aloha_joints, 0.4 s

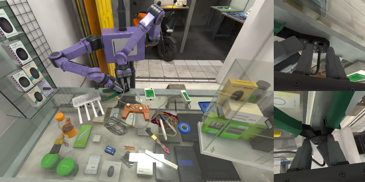R joints 78 59 97 114 -45 -70 -33, 438 -83 1032, -9 68 -73, -99 -13 0, 34. L joints 142 -6 52 112 -57 -55 122, 424 -37 1033, 42 5 -91, -13 99 0, 28. Torso joints 812. Base. Camera 1117 -86 1608, -73 13 -67, 19 98 -1
[2.484, -0.108, 0.903, 1.957, -1.001, -0.956, 2.130, 0.30, 1.358, 1.031, 1.686, 1.989, -0.791, -1.215, -0.576, 0.36, 0.812, 0.000, 0.000, 0.000]

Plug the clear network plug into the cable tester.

[2.473, -0.106, 0.894, 1.942, -1.002, -0.955, 2.115, 0.30, 1.345, 1.021, 1.671, 1.984, -0.825, -1.204, -0.583, 0.36, 0.810, 0.000, 0.000, 0.000]
